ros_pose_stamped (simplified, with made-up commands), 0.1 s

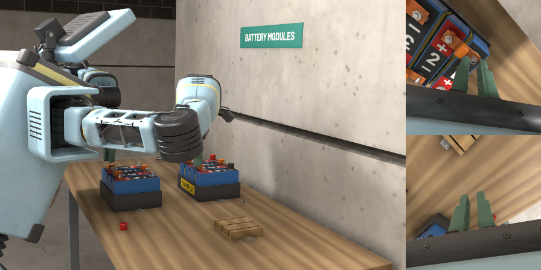R 370 -385 198, 0 0 -100, -73 -68 0, 13. L 333 30 135, 0 0 -100, -20 98 0, 14. Base. Camera -468 -1329 495, 66 73 -17, 74 -67 3
right_pose: {position: {x: 0.3703, y: -0.3850, z: 0.1982}, orientation: {x: 0.916, y: -0.401, z: -0.001, w: 0.001}}
right_gripper: {position: 0.0128}
left_pose: {position: {x: 0.3327, y: 0.0301, z: 0.1354}, orientation: {x: -0.098, y: 0.995, z: -0.001, w: 0.002}}
left_gripper: {position: 0.0141}
base: {forward: 0.0000, left: 0.0000, turn_left: 0.000}

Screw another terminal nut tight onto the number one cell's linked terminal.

right_pose: {position: {x: 0.3701, y: -0.3852, z: 0.1974}, orientation: {x: 0.916, y: -0.401, z: -0.001, w: 0.001}}
left_pose: {position: {x: 0.3327, y: 0.0301, z: 0.1344}, orientation: {x: -0.352, y: 0.936, z: 0.000, w: 0.002}}
